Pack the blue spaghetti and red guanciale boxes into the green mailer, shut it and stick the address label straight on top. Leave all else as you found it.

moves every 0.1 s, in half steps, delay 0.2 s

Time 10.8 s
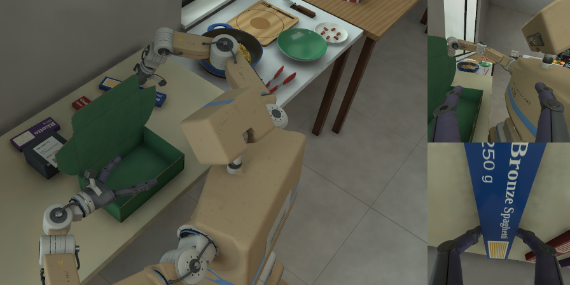C549 R447820593460590514468500405051t500466646i500534647e529753573 L467761449568507573573477435126t500575646i500426647e450756341

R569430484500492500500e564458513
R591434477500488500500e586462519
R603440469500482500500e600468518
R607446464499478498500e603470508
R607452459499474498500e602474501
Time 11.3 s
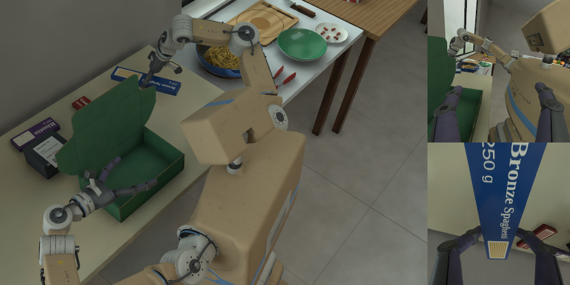C549 R469802587457590510479500402051t500466646i500534647e550742577 L468761448568507573573477435126t500575646i500426647e450756341

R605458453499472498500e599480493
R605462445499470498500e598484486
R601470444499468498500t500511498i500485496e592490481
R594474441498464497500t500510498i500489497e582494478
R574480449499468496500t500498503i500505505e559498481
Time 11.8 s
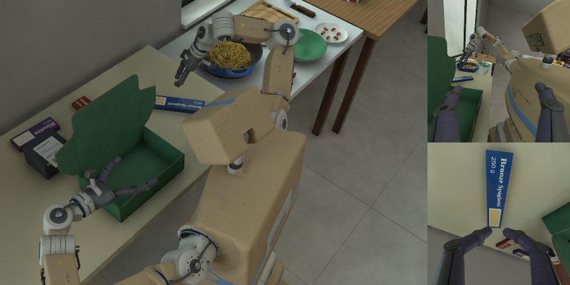C549 R497792573456590498507500400009t500484642i500510641e579738575 L468761448568507573573477435126t500575646i500426647e450756341

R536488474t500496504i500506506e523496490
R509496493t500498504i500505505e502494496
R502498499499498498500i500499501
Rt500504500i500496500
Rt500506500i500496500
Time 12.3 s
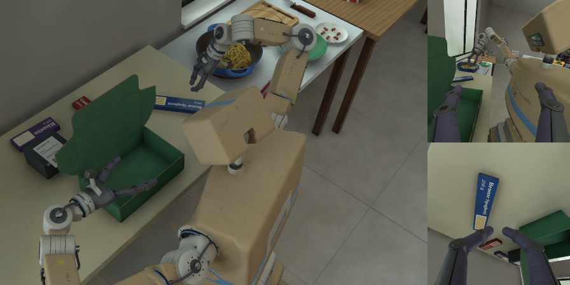C549 R504790569458590493518500402012t500484646i500513646e587738573 L467761449568507573573477435126t500575646i500426647e450756342

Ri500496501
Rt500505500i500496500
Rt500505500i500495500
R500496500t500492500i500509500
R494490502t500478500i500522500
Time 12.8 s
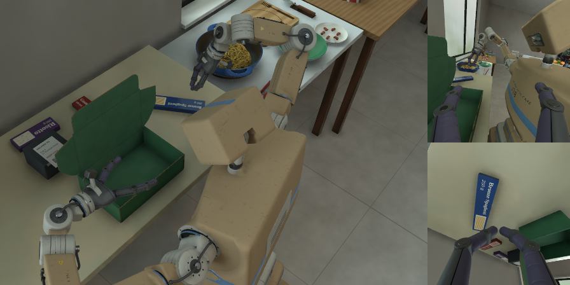C549 R504790569458590492518500402000t500491646i500507647e587738573 L468761448568507573573477435126t500575646i500426647e450756342

R488488504t500468500i500533500
Rt500472500i500530500
R499494498
hold
hold
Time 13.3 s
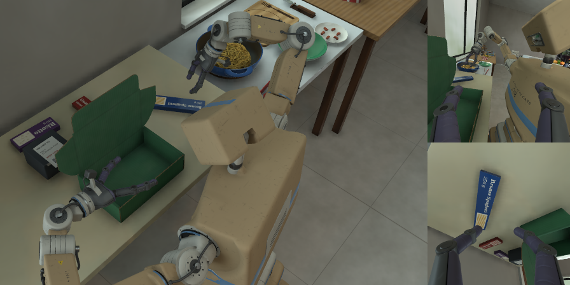C549 R502789569458590492518500402068t500457647i500541647e586736572 L468761448568507573573477435126t500575646i500426647e450756342

hold
R503492500e500490497 L502492499e497502502
R503482500e502478493 L502482499e497500500
R503470498e502466493 L503472498e497492500
R503464498501500502500e502456493 L503464498e497482500
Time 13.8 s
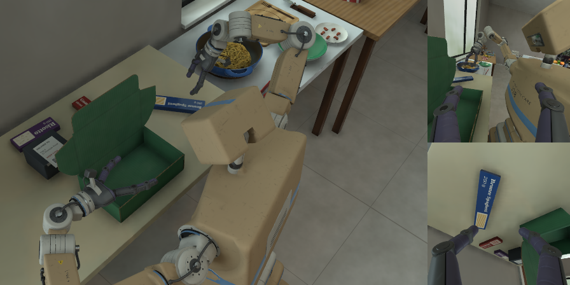C549 R502787569458590492518500402073t500455646i500545647e586734571 L468760449568507573573477435126t500575646i500426647e450756341

R502456499e502448493 L503456498e498474501
R502450499e498444491 L502452499e498470501
R502444499e499442488 L502444499e498468504
R502448499e498444491 L502448499e498468504
R502452499e498448494 L502454499e500466503
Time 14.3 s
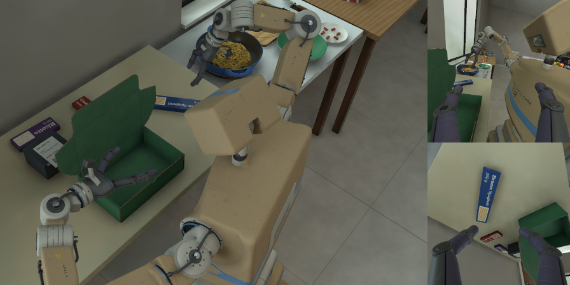C549 R502773569457590493518500402073t500455646i500545647e587720569 L468746448568507573573477435126t500575646i500426647e450749341

R502456499e498450494 L502454499e500464503
R502460499e498454497 L502458499e500466503
R502458499e498454497 L502458499e500466503
R504456499e499454496 L503456498e500466503
R504458499e498456497 L503458498e500466503
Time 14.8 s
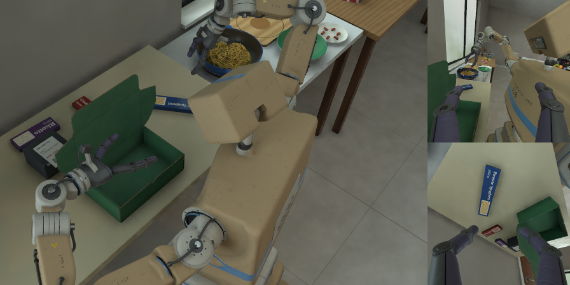C549 R502763569457590493518500402073t500455646i500545647e588706567 L468735448567507573573477435126t500575646i500426647e450739341

R502458499e496454498 L502460499e500464503
R502458499e496452498 L502458499e498464504
R502454499e498450497 L502456499e498462504
R502454499e496450495 L502454499e498460504
R502454499e496452495 L502454499e498462504
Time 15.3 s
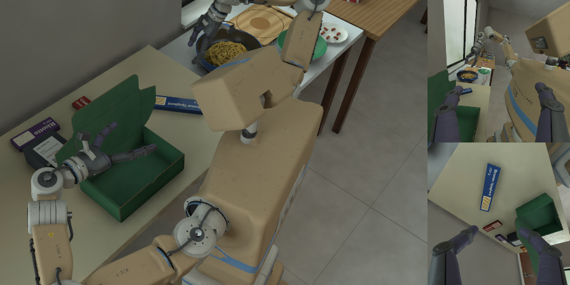C549 R502751569457590493518500402073t500455646i500545647e588694566 L468724448568507573573477435126t500575646i500426647e450730341

R502456499e495454497 L502456499e498466504
R502456499e496454498 L502456499e498466504
R503458498e496454498 L503458500e498464504
R503456498e496454498 L504456499e498464504
R502456499e496454498 L503456498e498464504
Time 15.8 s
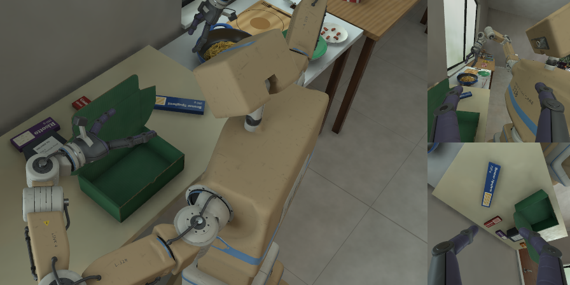C549 R502740569457590493518500402073t500455646i500545647e588681565 L468713449568507573573477435126t500575646i500426647e450720342

R502456499500500500500e495454497 L502458499e498466504
R502458499e495456497 L502458499e498468504
R502458499e496456498 L502458499e498468504
R502462499e497456500 L502462499e498470504
R504470499e497460502 L502470499e498472501
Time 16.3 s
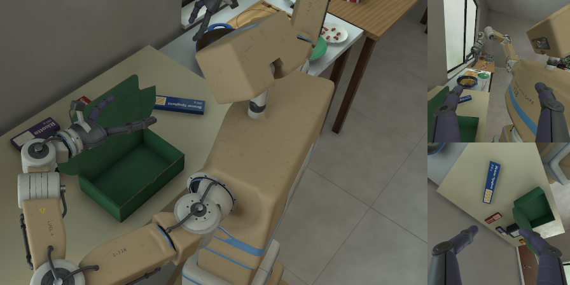C549 R502728569457590493518500402073t500455646i500545647e588669564 L468700449568507573573477435126t500575646i500426647e450710342

R503478498e497470500 L503478498
R502488499e496486498 L503488498
hold
L502496499
R503496498
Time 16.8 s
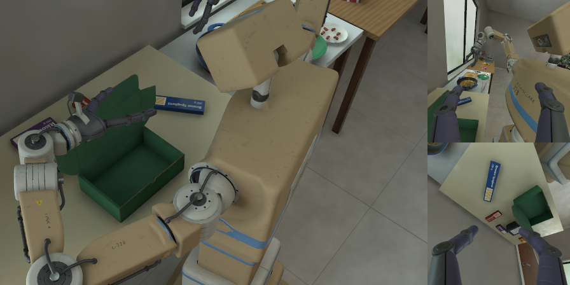C549 R502724569458590493518500402073t500455646i500545647e588663564 L468697448567507573573477435126t500575646i500426647e450706342

hold
hold
R503496500
R505498509498504501500
R509502521498508504500
R514506534496514508500e519518508
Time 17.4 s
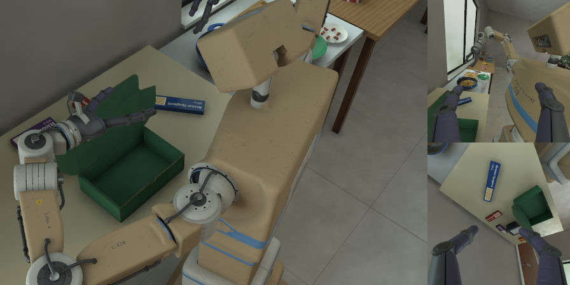C549 R502724570457590493516500401073t500455646i500545647e589663564 L468697448568507573573477435126t500575646i500426647e450706342

R519512546496518511500e526524510
R522520557494522512500e530536515 Le497508505
R525532564491526512500e532546518
R528544565489528511500e532554518
R527558563489528511500e529564521
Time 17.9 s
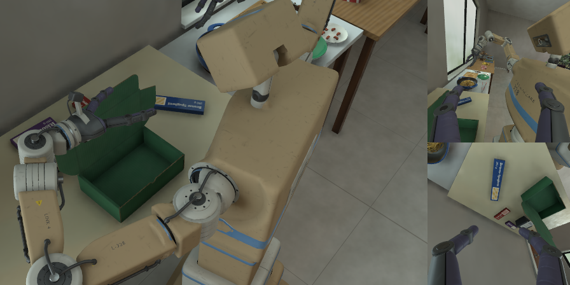C549 R506730584448585496499494400073t500455646i500545647e597673568 L468697448568507573573477435126t500575646i500426647e449707342

R522576554487528510500
R515592542485526507500
R505604526485520504500e503584526
R493614511486516501500e488588527
R480616490488510497500e475584527
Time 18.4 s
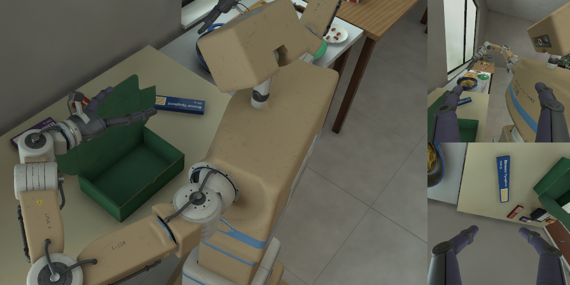C549 R510756598440580497476478406073t500455646i500545647e602693574 L468697449567507573573477435126t500575646i500426647e449707343

R470616475489506493500e460582527
R460612463494500489500e449578522
R457602455499494488500e439568520
R453590450503490488500e434548516
R457576452509488485500e427532514
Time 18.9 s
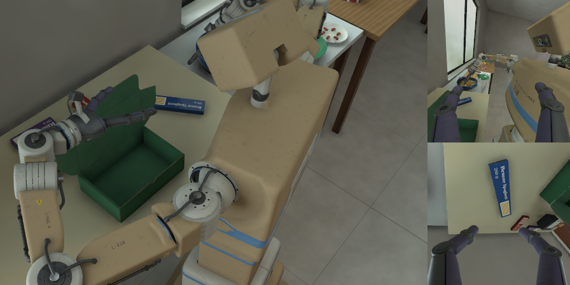C549 R501785591446583491473473408073t500455646i500545647e591714581 L468697449567507573573477435126t500575646i500426647e449706342

R464564457513486484500e425522511
R467554465514484486500e427518507
R473540475517486486500e430508505
R478532482519486488500e436500502
R483522491517488489500e449498500
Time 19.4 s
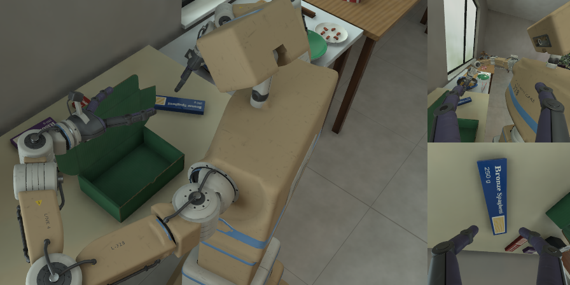C549 R490803581459591496484489402073t500455646i500545647e572720583 L468697449567507573573477435126t500575646i500426647e449707342

R489512496514490492500e460498498
R493508498511492494500e469492499
R497502500508496497500
R499498498504498499500
hold
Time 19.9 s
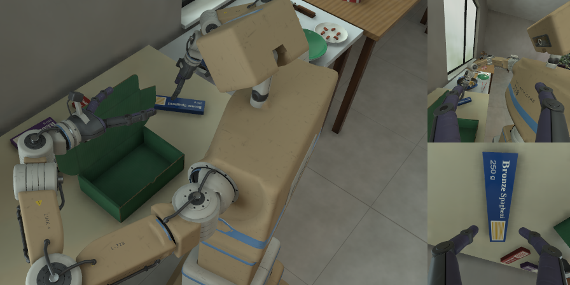C549 R488807581464593503491499400073t500455646i500545647e563718583 L468697449567507573573477435126t500575646i500426647e450707342

R502498499
hold
hold
R499512498
R494536499
R492556499
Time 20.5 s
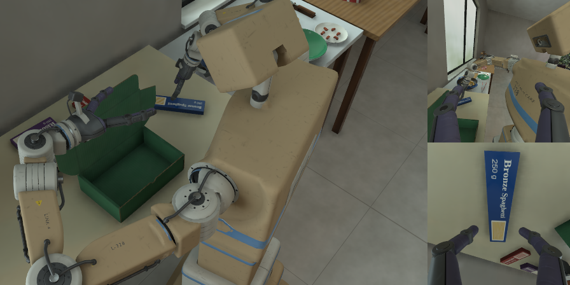C549 R487809581464593503492500400073t500455646i500545647e562719583 L468697448567507573573477435126t500575646i500426647e450707342

R490562500
R492558499
R494546499
R497526500
R500508500
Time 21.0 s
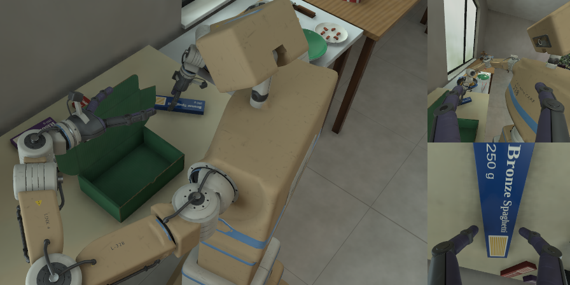C549 R484824581464593503492500400073t500455646i500545647e556727580 L468697449567507573573477435126t500575646i500426647e450707342

hold
Rt500501500i500499500
Rt500504500i500495500
hold
Rt500504500i500495500
Rt500504500i500495500
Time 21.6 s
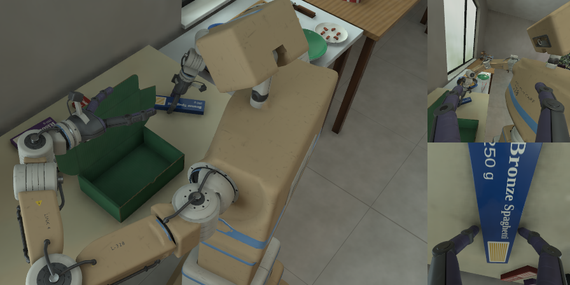C549 R484825581464593503492500400067t500458647i500542647e556728580 L468697448568507573573477435126t500575646i500426647e450707342

Rt500505500i500495500
Rt500505500i500495500
Rt500505500i500495500
Rt500505500i500500499
Rt500502499i500498499
Rt500507498i500489498
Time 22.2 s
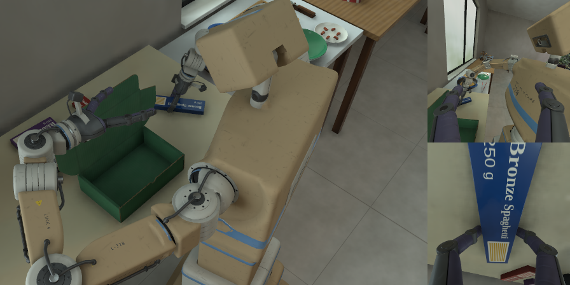C549 R484825581464593503492500400054t500466646i500536646e556728580 L468697449568507573573477435126t500575646i500426647e450707342

Rt500512497i500480496
Rt500515497i500476495
hold
Rt500516497
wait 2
R502474499
R505452496500498500500
R519442488500490500500
R537442479500480500500
R560446460500462500500
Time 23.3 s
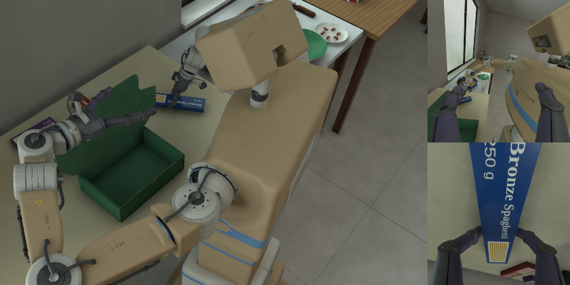C549 R485819581464593503493500400051t500466646i500535646e559724581 L467697449568507573573477435126t500575646i500426647e450707342

R578448441500444500500
R578454421500436500500
R564458406500434500500
R534462397498440501500e501482502
R506468391497450500500
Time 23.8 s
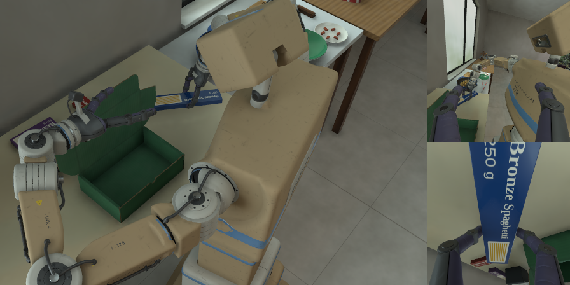C549 R503806565466593488537501407051t500466646i500535646e576717583 L468697449568507573573477435126t500575646i500426647e450707342

R478474388499460498500
R453478389499470498500
R437482394499478498500
R428484399499484498500
R423488405497488500500
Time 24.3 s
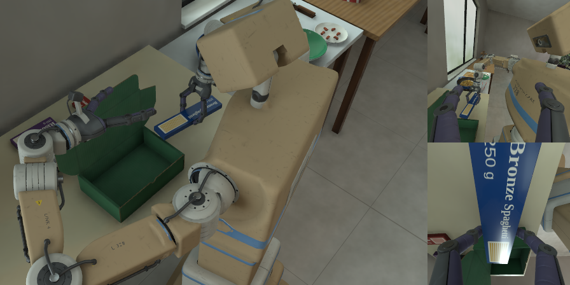C549 R498799536474593475570500428051t500467646i500535646e555717582 L468697449568507573573477435126t500575646i500426647e449707343

R421490409498490501500e382498448
R419494411500494500500
R417494410500494500500
R418498412
R423502415500496503500
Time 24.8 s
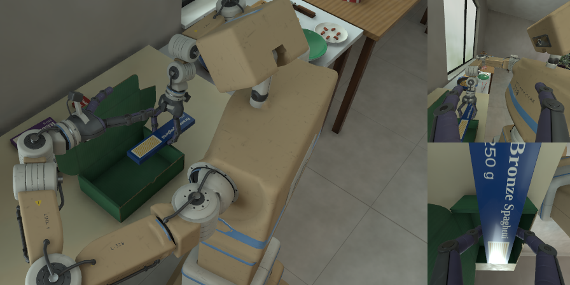C549 R477798510478594472576499436051t500467646i500535646e523718566 L467697448568507573573477435126t500575646i500426647e450707342

R442506433
R463508456500502503500
R484506480
hold
R502496503
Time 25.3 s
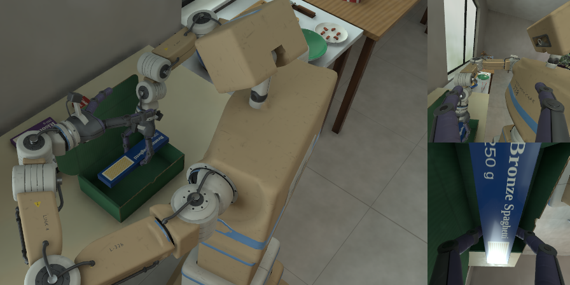C549 R460800492478593472577499437051t500467646i500535646e510720551 L467697448568507573573477435126t500575646i500426647e450707342

hold
hold
R503496500
R503508500
R504530502500500497500
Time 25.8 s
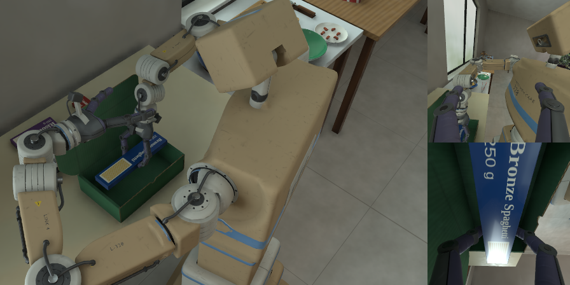C549 R460800492477593472577500437051t500467646i500535646e510720551 L467697448568507573573477435126t500575646i500426647e450707342

R506550501
R506562501
R504566502
R504562502
R503550500
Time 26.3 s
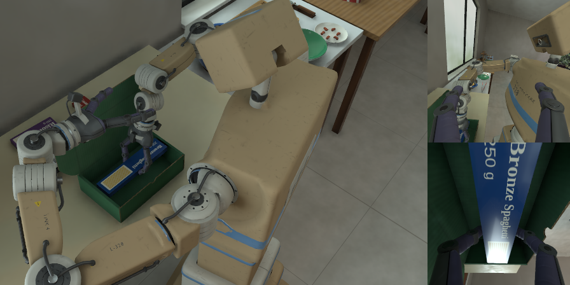C549 R460815492479594472577498437051t500467646i500535646e510729548 L467697448567507573573477435126t500575646i500426647e450707342

R503534500
R503518500
hold
R504498502t500508498i500488498
Rt500499500i500499500
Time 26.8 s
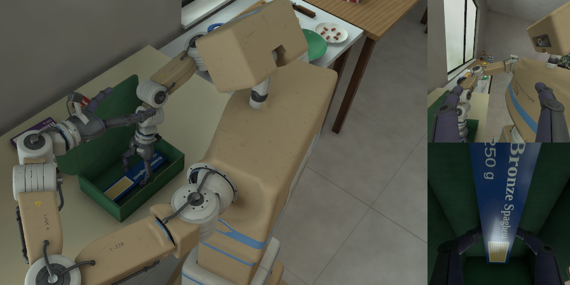C549 R460824492479594472577499437051t500467646i500535646e511734545 L467697448568507573573477435126t500575646i500426647e450707342

Rt500498500i500502500
R501496502t500496500i500504500
Rt500490500i500509500
Ri500509500
Rt500494500i500505500
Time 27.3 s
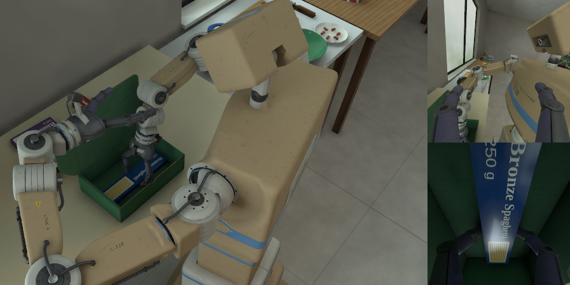C549 R460824492479594472577499437062t500461646i500540647e511734545 L467697448568507573573477435126t500575646i500426647e450707342

Ri500501500
hold
hold
R503472500t500499500i500501500
R504446502e491462512
R507432505500506500500e496460518
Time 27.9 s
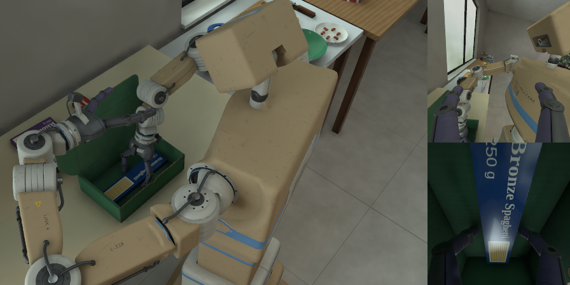C549 R460820492478594472577499437073t500455646i500545647e511733546 L467697448568507573573477435126t500575646i500426647e450707342

R513428513500514500500e504462525
R526434536500528503500
R543444561498544507500
R558458587495554507500
R565472602494558505500
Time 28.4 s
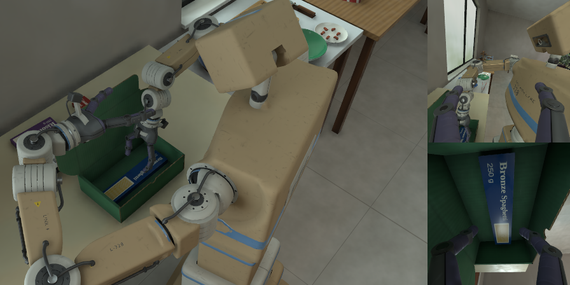C549 R465805500470593477562501422074t500454646i500545647e516724558 L467697448568507573573477435126t500575646i500426647e450707342

R567484610493560501500
R561492610493558498500
R558498615495558494500e583484547
R549500614495556491500
R542504617499554488500
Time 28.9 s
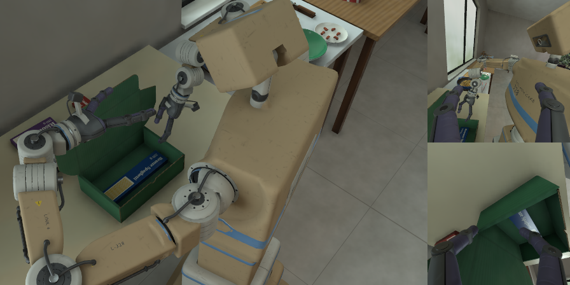C549 R482801533462592493506495400074t500454646i500545647e541722576 L468697448567507573573477435126t500575646i500426647e450707342

R534506618501554489500
R530508622504556489500
R523510622504556489500
R513510620505556493500
R507508622509556495500e494496499
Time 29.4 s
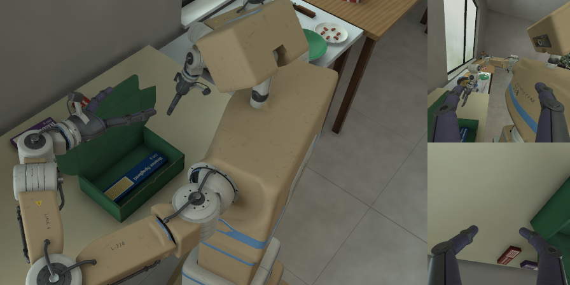C549 R490803564471595510459497409074t500454646i500545647e554719581 L468697448567507573573477435126t500575646i500426647e450707342

R503508623509556498500e485496497
R500508622508556501500e482498496
R502506618509556505500
R501502608509552508500
R503500582507538505500
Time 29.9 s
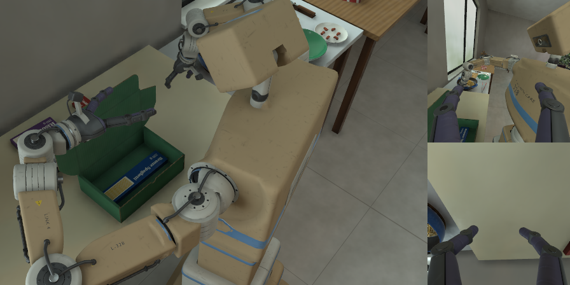C549 R490806598482594528418502443074t500454646i500545647e552719581 L467697449567507574573477435126t500575646i500426647e450707342

R504498553505526503500
R502496522
R501496504
R502496499501500502500
hold
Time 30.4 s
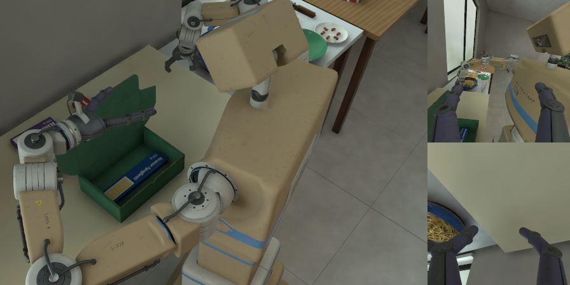C549 R491807612486593534408501461074t500454646i500545647e550720580 L468697449567507573573477435126t500575646i500426647e450707342

hold
hold
hold
R500496497
hold
R500496497
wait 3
B500500504
B501501514
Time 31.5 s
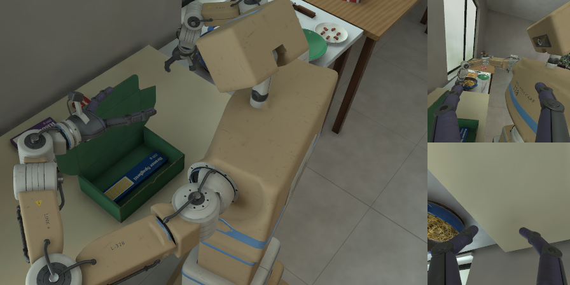C549 R491806611486593535408500461074t500454646i500545647e550720580 L468697449568507573573477435126t500575646i500426647e450707342

B501503528
B502505543
B502506554
B502507565
B503507569
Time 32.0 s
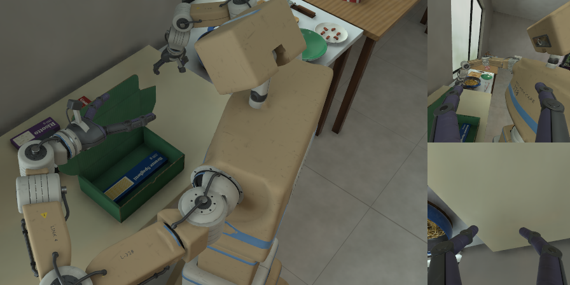C549 R468807602481593532413500450074t500454646i500545647e531720578 L466697438558507581580477445126t500575646i500426647e462707330

B503508572
B502507568
B502507563
B502506553
B502504542
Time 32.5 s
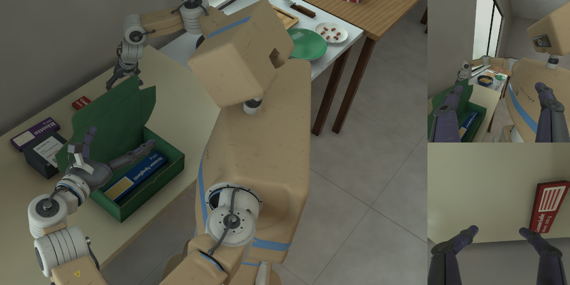C549 R431806577474593527428500431074t500454646i500545647e495720567 L468697416537507593591477466126t500575646i500426647e492707309

B501503528
B501502513
hold
hold
hold
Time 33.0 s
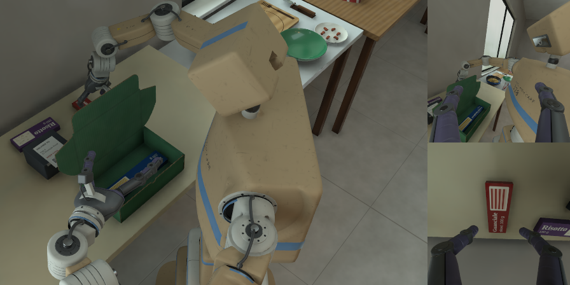C549 R416806561471593524436500423074t500454646i500545647e483720561 L470697406526507596594477476126t500575646i500426647e503707304

hold
hold
R500520503
R496546508
R493560511
